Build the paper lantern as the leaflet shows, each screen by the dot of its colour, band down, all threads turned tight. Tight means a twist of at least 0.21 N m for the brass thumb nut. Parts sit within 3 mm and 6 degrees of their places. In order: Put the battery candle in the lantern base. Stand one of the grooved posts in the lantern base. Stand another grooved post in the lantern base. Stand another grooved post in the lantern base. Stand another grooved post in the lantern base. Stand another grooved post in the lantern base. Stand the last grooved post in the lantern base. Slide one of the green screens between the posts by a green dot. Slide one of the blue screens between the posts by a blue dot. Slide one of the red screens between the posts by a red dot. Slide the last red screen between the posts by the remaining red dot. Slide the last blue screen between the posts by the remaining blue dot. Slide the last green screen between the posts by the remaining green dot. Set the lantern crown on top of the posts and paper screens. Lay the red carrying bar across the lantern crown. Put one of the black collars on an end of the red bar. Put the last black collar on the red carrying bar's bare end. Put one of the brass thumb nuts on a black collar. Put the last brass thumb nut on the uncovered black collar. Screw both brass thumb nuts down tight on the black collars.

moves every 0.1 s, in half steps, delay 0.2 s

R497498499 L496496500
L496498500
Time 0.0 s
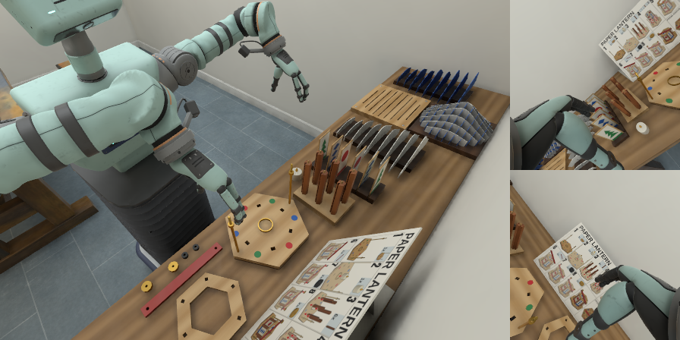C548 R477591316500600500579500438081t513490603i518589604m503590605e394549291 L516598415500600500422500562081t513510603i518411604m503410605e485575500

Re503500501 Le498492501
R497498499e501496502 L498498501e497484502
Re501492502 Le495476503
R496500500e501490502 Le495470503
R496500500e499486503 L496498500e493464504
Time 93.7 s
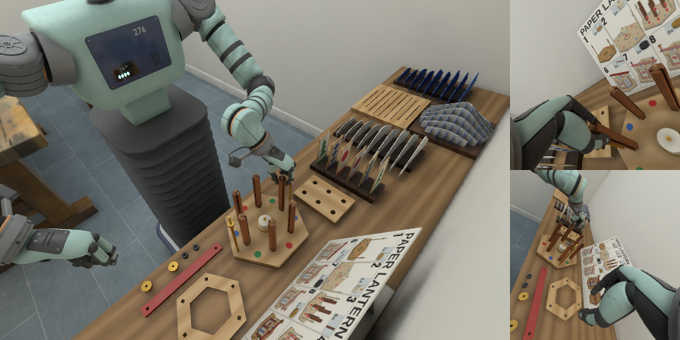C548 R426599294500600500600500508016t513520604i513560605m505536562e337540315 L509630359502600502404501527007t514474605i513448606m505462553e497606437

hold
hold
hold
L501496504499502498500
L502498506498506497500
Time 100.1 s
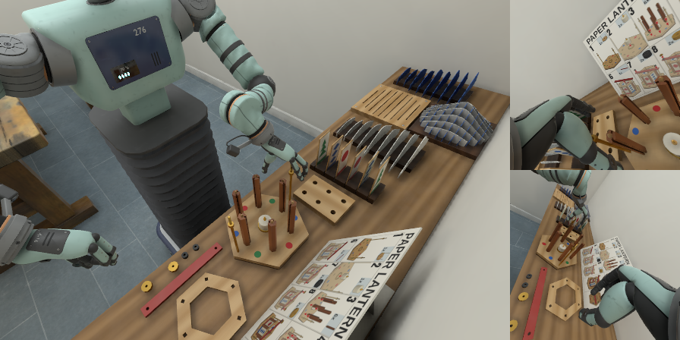C548 R426598294500600500600500508016t513520604i513560605m505536562e337539315 L509623359503600501404503529081t512510603i518412605m503410605e498605436

L547502567500516503500t500483501i500512500m500513500
L557504577501520502500t500485500m500512500e552480596
L560504580501522502500t500489500m500512500e550472603
L558504581501520502500t500488500i500506499m500512500e538470605
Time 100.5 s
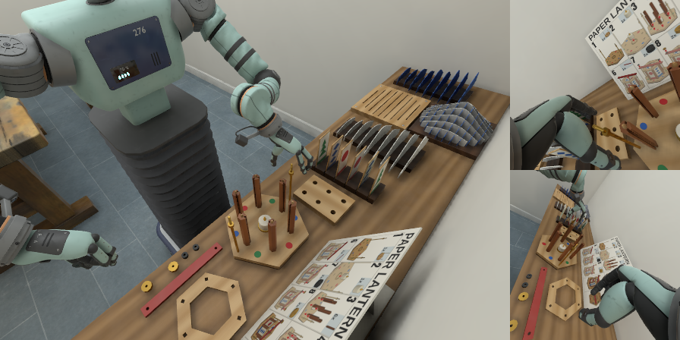C548 R426599294500600501600500508016t513520604i513560605m505536562e337539315 L515623368502600500407502537069t512500605i518420607m503417605e504605447

L557504580500520503500t500485500i500511500m500512500
L559504579500522503500t500487500i500513500m500512500
L559504579501520502500t500490500i500512500m500512500
L557504580500520500500t500498500i500512500m500512500
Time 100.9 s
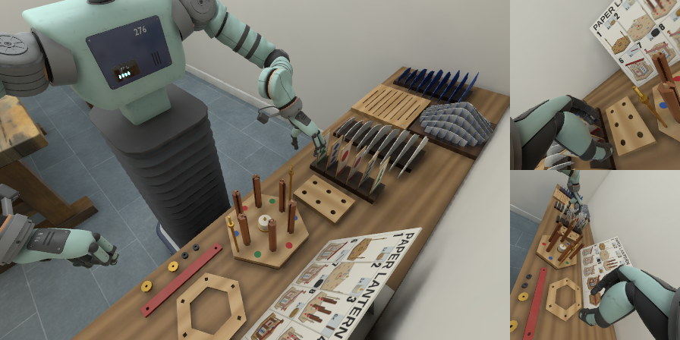C548 R427598294500600500600500508016t513520604i513560605m505536562e337539315 L529625385501600500414501551041t512485604i518430605m503432605e512599471

L557504580498522501500t500498500i500510500m500505500
L553506575500520503500t500498500i500505500m500504500
L540516555500514500500t500497500i500503500m500502500
L523526533500508500500t501498499i500502499
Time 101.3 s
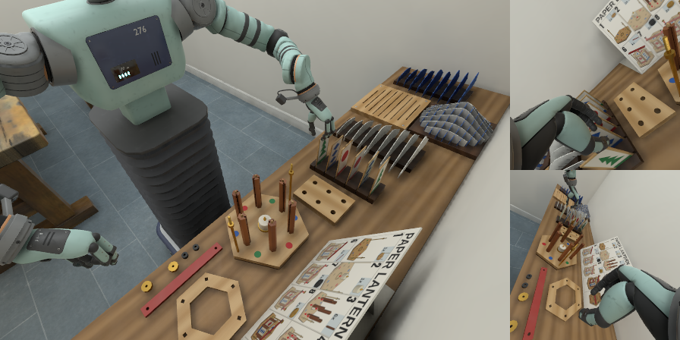C548 R427598294500600500600500508016t513520604i513560605m505536562e337539315 L543626405500600500425500566018t512477604i518446605m503446605e513588496

L509518515t500499500i500501500
L501504504t500498499i500502499m500501499
Lt500494499i500504499m500502499
Lt500499500i500499500m500501500
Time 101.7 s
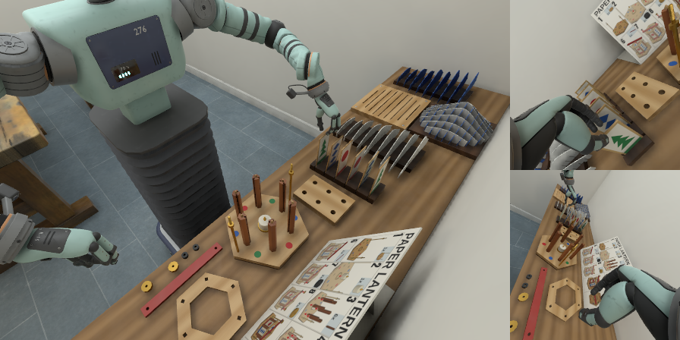C548 R427598294500600500600500508016t513520604i513560605m505536562e337539315 L548631411499600500429500570014t513474604i518448605m503448605e512587499

Lt500499500i499500500
Lt500503501i500498501m500499501
Li500499501m500499500
L499498498
hold
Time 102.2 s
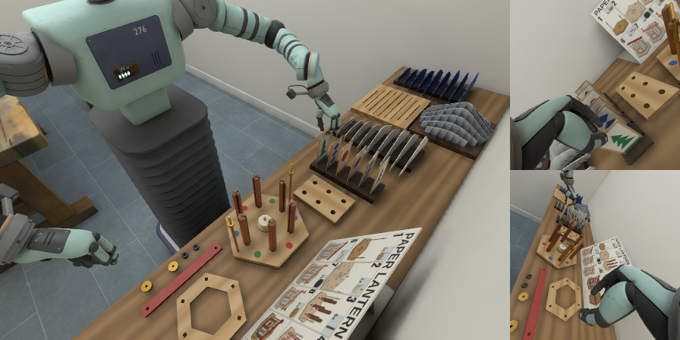C548 R427598294500600500600500508016t513520604i513560605m505536562e337539315 L547631411499600500428500570011t513472604i517449605m503448605e512587499

hold
hold
L498508501500502500500
L498520501
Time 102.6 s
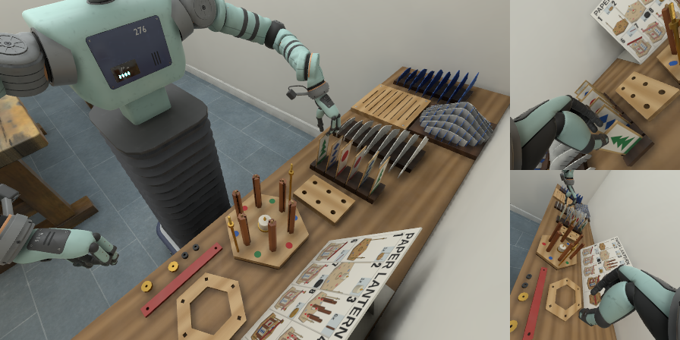C548 R427598294500600500600500508016t513520604i513560605m505536562e337539315 L547631410499600500428500570013t513473604i518448606m503448605e512587499

L498524501
L498522501
L498512501
hold
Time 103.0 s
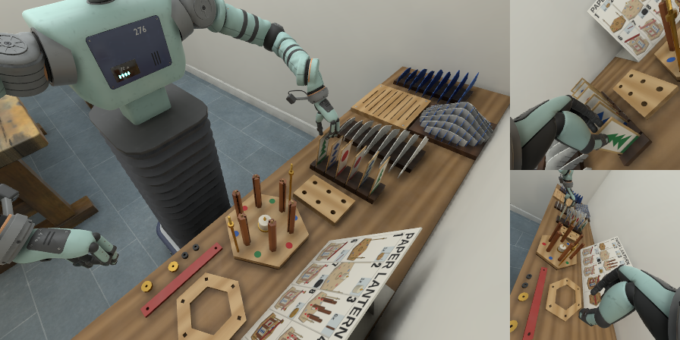C548 R427598294500600500600500508016t513520604i513560605m505536562e337539315 L547635410499600500429499570013t513473604i518448606m503448605e511589498

hold
Lt500497500i500503500m500502500
Lt500495500i500506500m500505500
Lt500495500
Lt500495500i500506500m500505500
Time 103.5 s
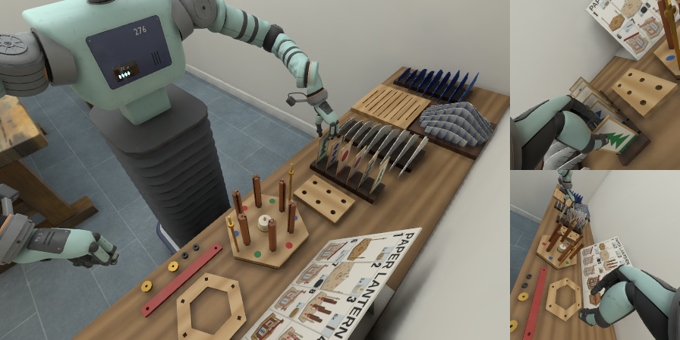C548 R427598294500600500600500508016t513520604i513560605m505536562e337539315 L547637410499600500429500571011t513472604i518449606m503449605e510590498

Lt500495500i500506500m500505500
Lt500495500m500505500
Lt500498499m500500499
Lt501493497i499505498m500500499
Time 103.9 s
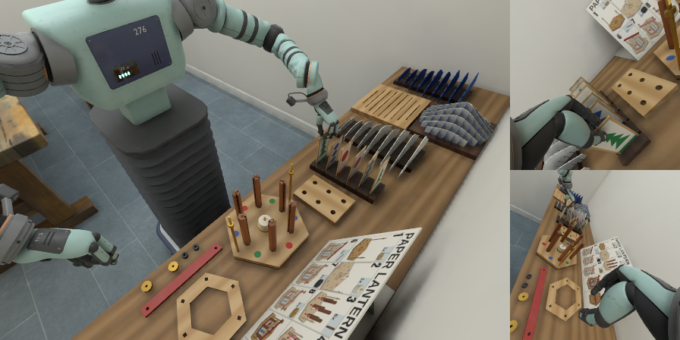C548 R427598294500600500600500508016t513520604i513560605m505536562e337539315 L547637410499600500429500570001t513468605i518454606m503454605e510590498

L500496503t501490496i499505498m500500499
L498490501m500501499
L498480501
L498470501t501491497
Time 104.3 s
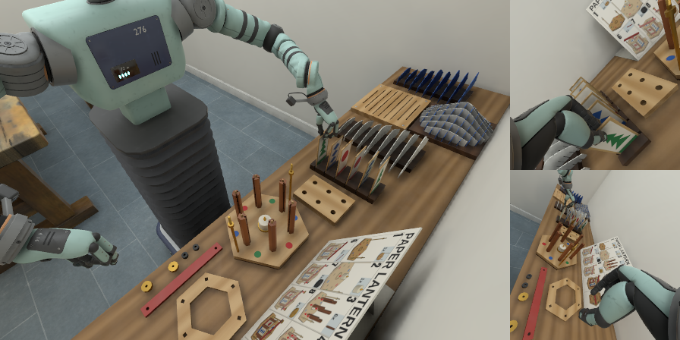C548 R427598294500600500600500508016t513520604i513560605m505536562e337539315 L547636410499600500429500570000t513468605i517457606m503455605e510590498

L498464501
L498476501
hold
hold
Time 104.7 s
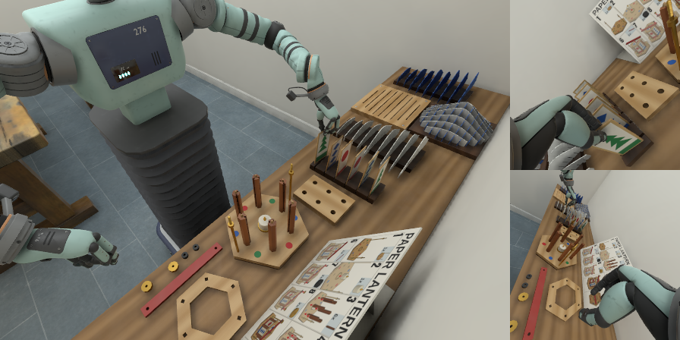C548 R427598294500600500600500508016t513520604i513560605m505536562e337539315 L547630410500600500429500570000t512468605i517458605m503455604e512587499

L500466503500504500500
L498430501500508500500
L490408497500514500500
L480402490500520500500
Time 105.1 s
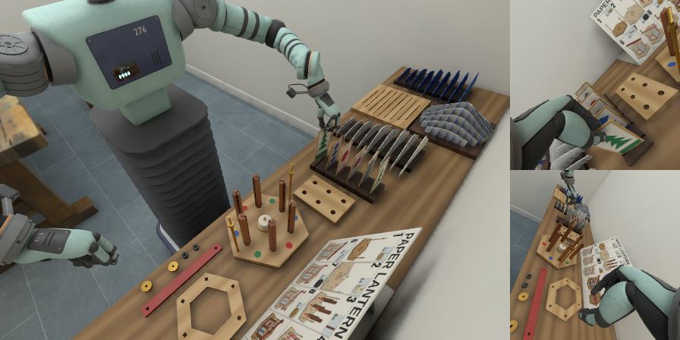C548 R427598294500600500600500508016t513520604i513560605m505536562e337539315 L548626410500600500430500572000t512468605i517458605m503455604e514583500

L457408478500524500500
L436424466500524500500t502491497i500502499
L421446457500522500500
L412466452500522500500e518504455
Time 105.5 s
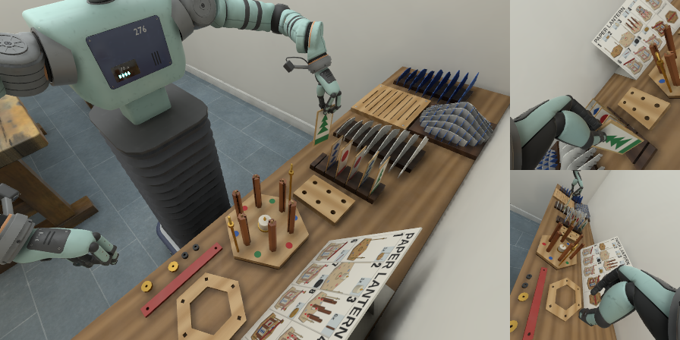C548 R427598294500600500600500508016t513520604i513560605m505536562e337539315 L541606407500600500442500582000t512468605i517458605m503455604e518572498

L408476450500522503500e517514444
L410478446500520503500e518512435
L415478439500520500500e518510422
L418478434500522500500e516510409
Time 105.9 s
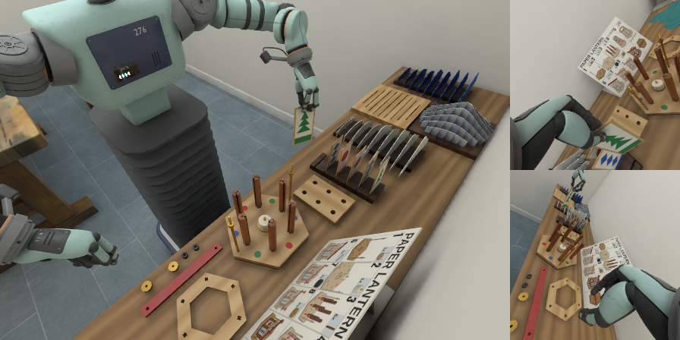C548 R427598294500600500600500508016t513520604i513560605m505536562e337539315 L522599396500600501456499590000t512468605i517458605m503455604e522573486

L425478427498522501500e509510401
L435476419498522501500e503506394
L444476412498522501500e496502391
L453478407498522501500e488500393
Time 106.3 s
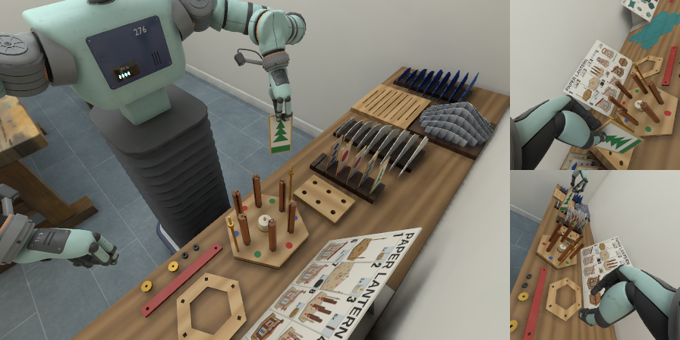C548 R427598294500600500600500508016t513520604i513560605m505536562e337539315 L505595380500600501471500596000t512468605i517458605m503455604e525575465

L464478404498522501500e480498396
L471478404498520501500t503491497m500502499e474496401
L477480402498520501500e469494405
L483482399497520500500e462492408
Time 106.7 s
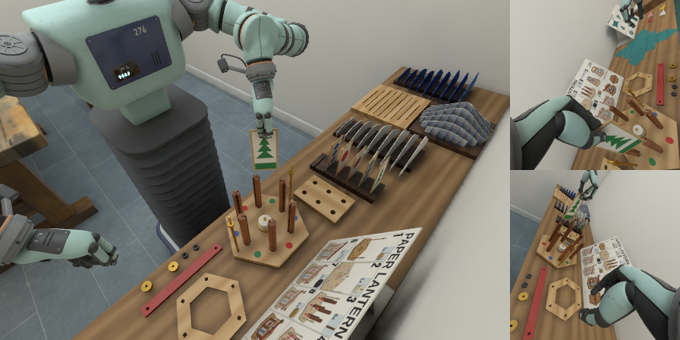C548 R426598294500600500600500508016t513520604i513560605m505536562e337539315 L496591362500600501485499599000t512468605i517458605m503455604e523574447

L485490400497520500500
L486500407497520500500
L491526439497518500500
L498544474497512500500
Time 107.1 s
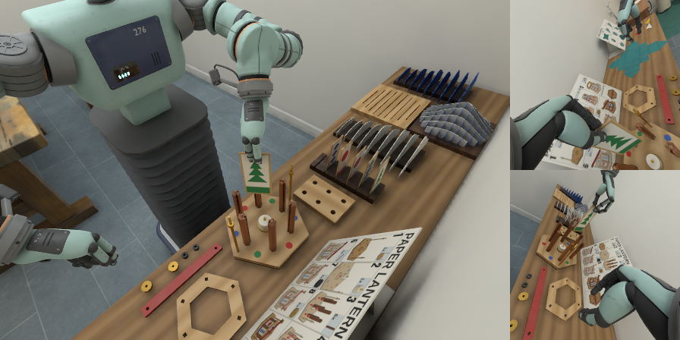C548 R426598294500600500600500508016t513520604i513560605m505536562e337539315 L491588336500600502503498600000t512468605i517458605m503455604e512571422

L504532495
L504512502498502501500
L504500505
hold
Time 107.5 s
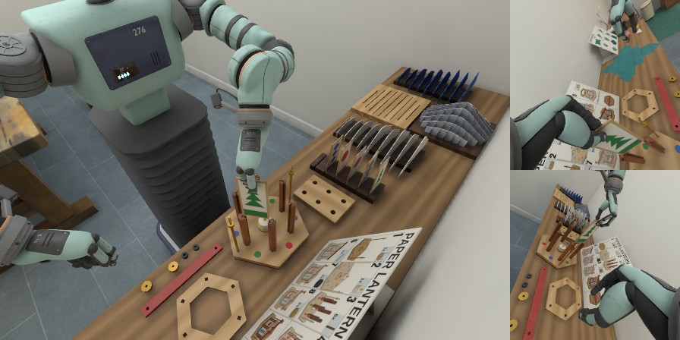C548 R426599294500600500600500508016t513520604i513560605m505536562e337539315 L490595330500600501510499599000t512468605i517458605m503455604e509574420

L500496503
hold
L501496504
hold
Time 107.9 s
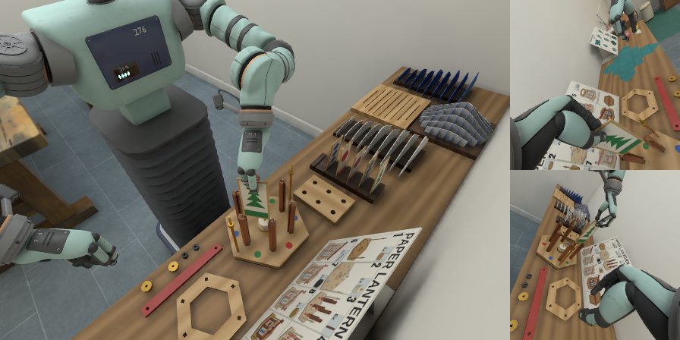C548 R426599294500600500600500508016t513520604i513560605m505536562e337539315 L490595330500600501511499599000t512468604i517458605m503455604e509574421

hold
hold
hold
L499496506498502501500
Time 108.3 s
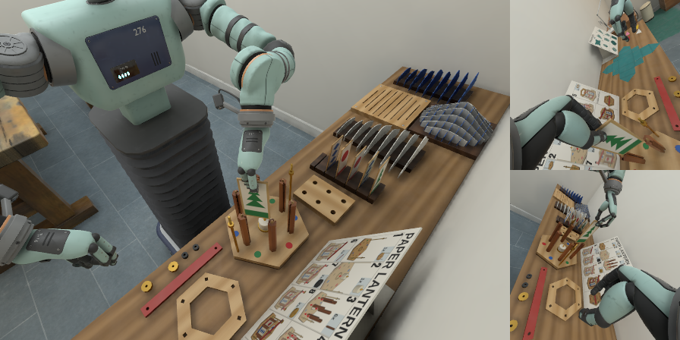C548 R426598294500600500600500508016t513520604i513560605m505536562e337539315 L491595330500600501511499599000t512468604i517458605m503455604e509574421

L499496506496504501500
L501498504496504501500
L501498504
hold
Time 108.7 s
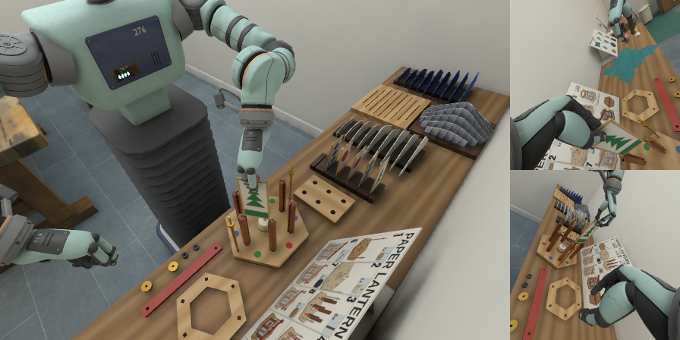C548 R426598294500600500600500508016t513520604i513560605m505536562e337539315 L490595330499600499513501599000t512468604i517457606m503455604e510575422

hold
L498498504
L497500502
L500504503
L500508503
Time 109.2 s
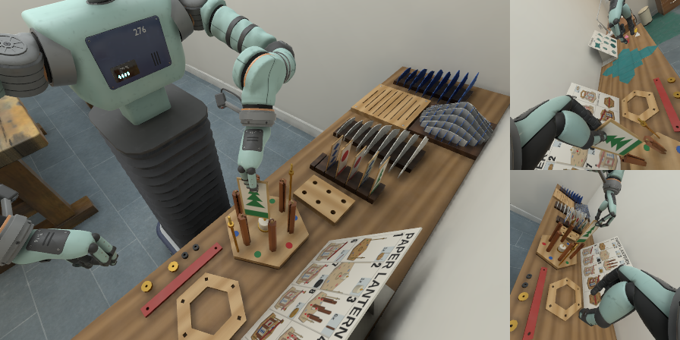C548 R426598294500600500600500508016t513520604i513560605m505536562e337539315 L490595331499600499513501599000t512468604i517457606m503455604e510576422

L500508503
L500504503
L501502504
L501502504
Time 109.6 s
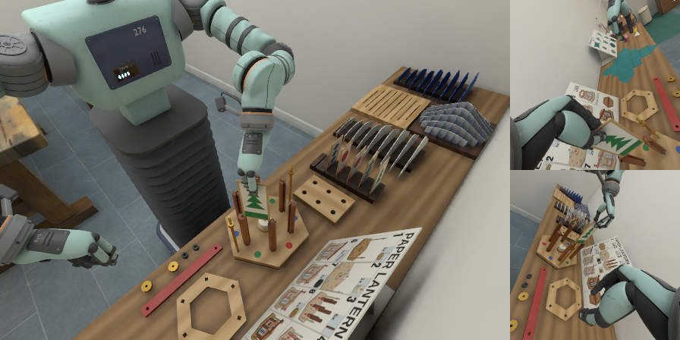C548 R426598294500600500600500508016t513520604i513560605m505536562e337539315 L490598330499600499513501599000t513468604i517457606m503455604e509577422

hold
hold
L500498503
hold
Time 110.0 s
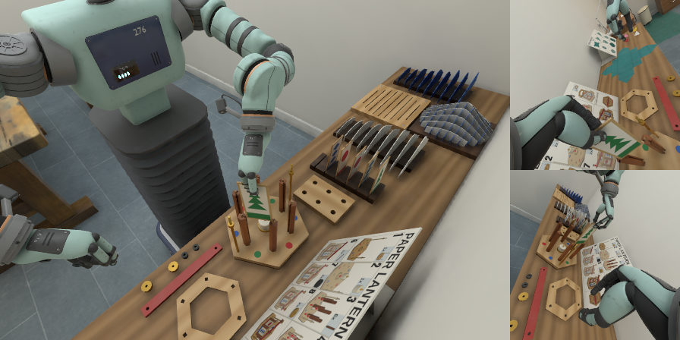C548 R426598294500600500600500508016t513520604i513560605m505536562e337539315 L490598330499600499513501599000t513468604i517457606m503455604e509577422

hold
hold
L500484503
L500474503
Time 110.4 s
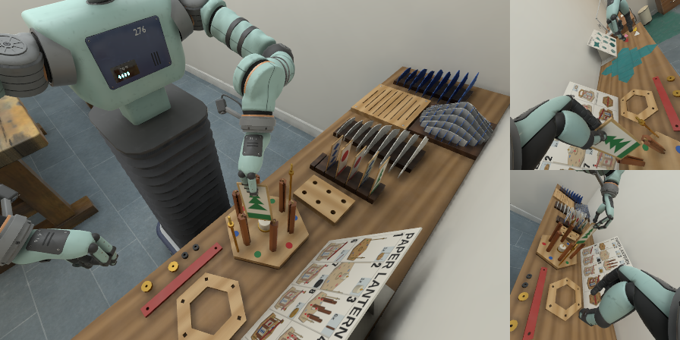C548 R426598294500600500600500508016t513520604i513560605m505536562e337539315 L490598330499600499513501599000t513468604i517457606m503455604e509577422

L498480504
hold
L501496504
hold
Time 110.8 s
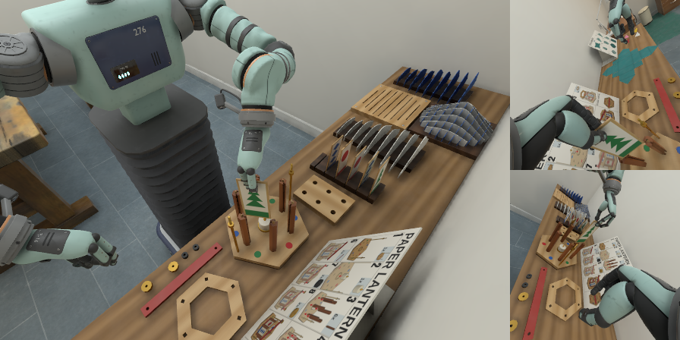C548 R426598294500600500600500508016t513520604i513560605m505536562e337539315 L490595330499600499513501599000t513468604i517457606m503455604e510575422

hold
hold
hold
hold
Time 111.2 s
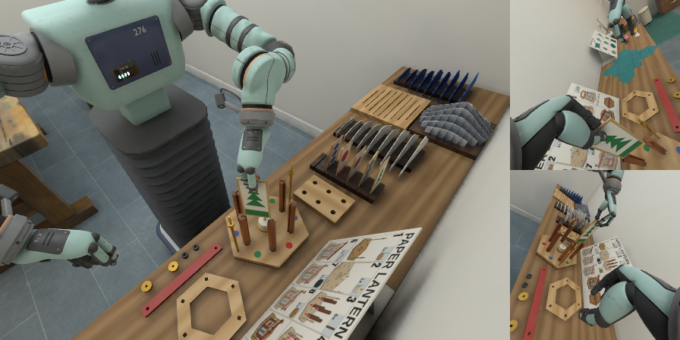C548 R426598294500600500600500508016t513520604i513560605m505536562e337539315 L490595330499600499513501599000t513468604i517457606m503455604e510575422

L501496504498504504500t502490497m500503499
L502496503495508506500
L502498503
L501498504498502501500
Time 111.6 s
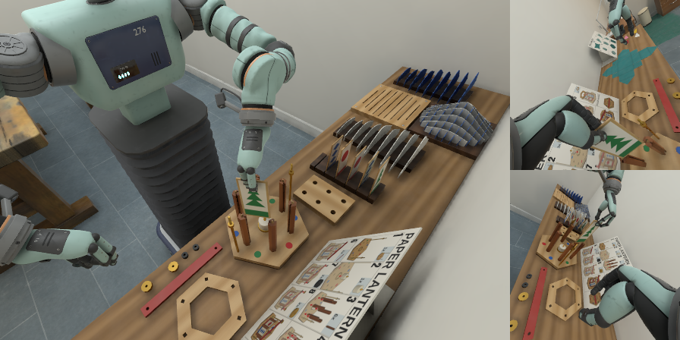C548 R426598294500600500600500508016t513520604i513560605m505536562e337539315 L490595331497600498515502599000t513468604i517457606m503455604e510576422

hold
hold
hold
hold
hold
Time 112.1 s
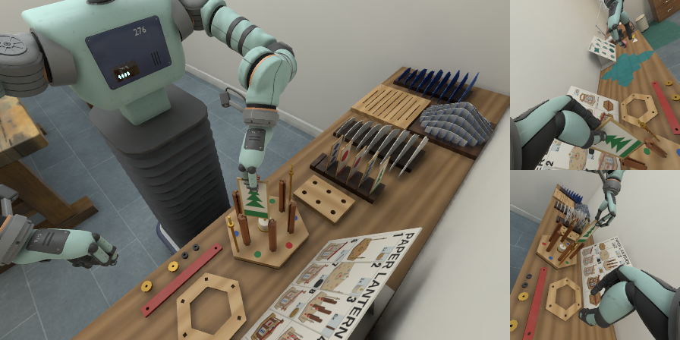C548 R426598294500600500600500508016t513520604i513560605m505536562e337539315 L491595331496600497517504598000t513468604i517457606m503455604e510577423

L499498506
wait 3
L501496502500506500500
L501496502500510500500
hold
